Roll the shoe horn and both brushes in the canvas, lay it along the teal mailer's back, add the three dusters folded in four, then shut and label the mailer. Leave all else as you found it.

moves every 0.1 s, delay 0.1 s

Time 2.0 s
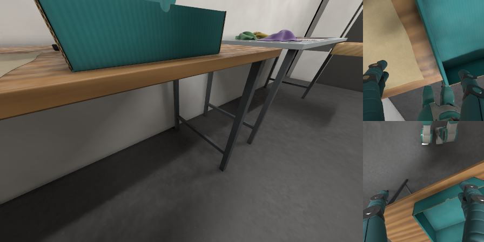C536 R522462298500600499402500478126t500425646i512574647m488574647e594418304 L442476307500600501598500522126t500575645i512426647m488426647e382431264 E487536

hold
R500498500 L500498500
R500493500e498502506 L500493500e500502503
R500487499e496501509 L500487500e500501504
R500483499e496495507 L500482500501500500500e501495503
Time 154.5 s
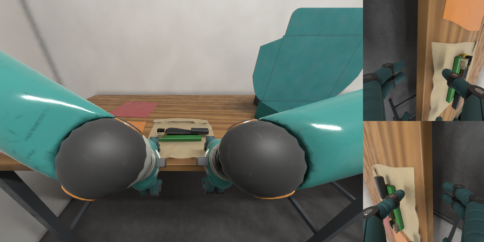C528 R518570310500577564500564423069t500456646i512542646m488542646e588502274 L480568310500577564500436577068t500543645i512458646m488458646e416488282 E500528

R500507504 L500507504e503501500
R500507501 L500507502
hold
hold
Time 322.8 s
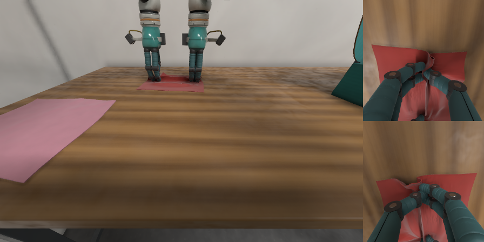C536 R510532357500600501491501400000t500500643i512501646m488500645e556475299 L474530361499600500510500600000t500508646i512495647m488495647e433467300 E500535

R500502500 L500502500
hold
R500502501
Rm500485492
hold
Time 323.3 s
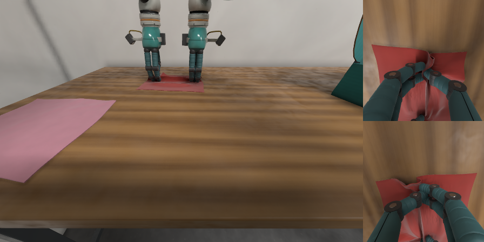C536 R510532358500600500491500400000t500500643i512500645m488499645e556475299 L474530361499600500510500600000t500508646i512495647m488495647e433467300 E500535

hold
L500501500
hold
hold
L500502500
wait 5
R500501500
hold
hold
R500499500 L500501500
R500496500 L501499501
R499491501 L501498501
R499488501 L501496500
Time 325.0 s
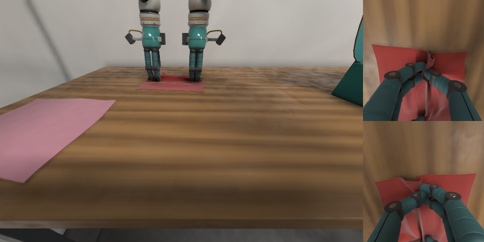C536 R510531357500600500491500400000t500500643i512500645m488499645e556474299 L474530362499600500510500600000t500508646i512495647m488495647e433466300 E500535

R499490500 L501496500
R499493500 L501497500
R500496500
R500499500
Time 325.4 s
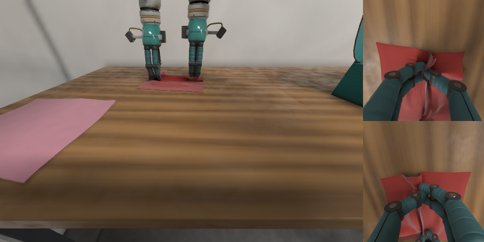C536 R510527358500600501491501400000t500500643i512500645m488499645e556472299 L474528361499600500510500600000t500508646i512495647m488495647e433466300 E500535

Rt500498501i500501500m500503501
hold
Rm500501501
Rt500502499i500497499m500499499
Rt500500499i500499499m500500499
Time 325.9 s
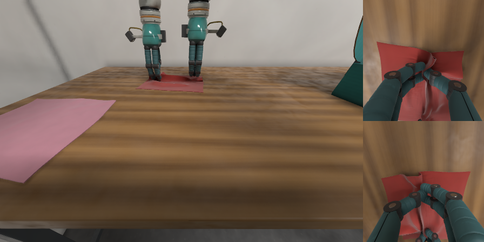C536 R510527358500600500491500400000t500498643i512503646m488502645e556472299 L474528361499600500510500600000t500508646i512495647m488495647e433466300 E500535

Rt500497500i500501500m500503500
Rt500496501i500502500m500503501
Rt500498500i500501500m500502501
Rt500498500m500502501
Rt500492501i500506501m500508502
Rt500481503i500517502m500518503
R500500501499500500500t500475502i500524502m500520502
Rt500478501i500521501m500522501
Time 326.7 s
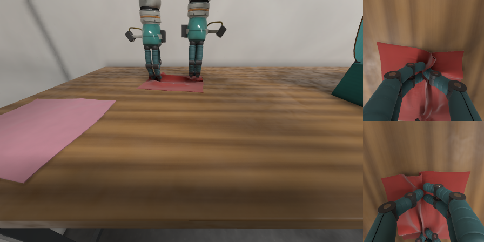C536 R510527358500600500490500400015t500483645i512515647m488515648e555472299 L474528361499600500510500600000t500508646i512495647m488495647e433466300 E500535

R499500501499499500500
R499501502498499500500t500494500i500506499
Rt500499500m500503499
R499501500
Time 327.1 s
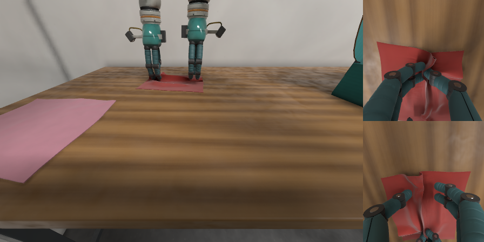C536 R510527358500600498491498400041t500470645i512528647m488529647e553471299 L474528361499600500510500600000t500508646i512495647m488495647e433466300 E500535

R500502500
R501503501i500499500
R500504501
R500505500t500501501m500499500
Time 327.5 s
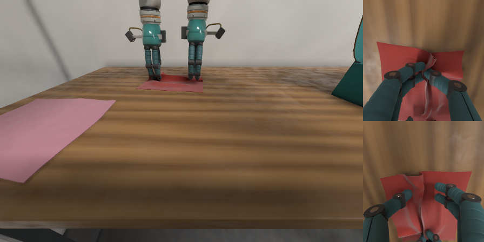C536 R510528359500600498491498400040t500471645i512528647m488528647e552472299 L474528361499600500510500600000t500508646i512495647m488495647e433466300 E500535

R500505500
R500505500
R500504500t500501500
R500503500
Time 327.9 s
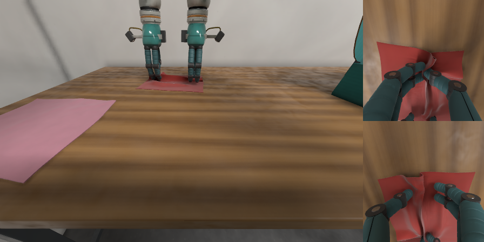C536 R510530358500600498491498400039t500471646i512527647m488527647e552473299 L474528361499600500510500600000t500508646i512495647m488495647e433466300 E500535

hold
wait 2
R500501500
R500502500
R500502500
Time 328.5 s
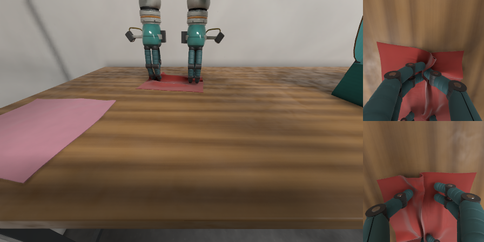C536 R510531358500600498491498400038t500472646i512527647m488527647e552473299 L474528361499600500510500600000t500508646i512495647m488495647e433466300 E500535

R500502500
R500502500
R500502500
R500503500
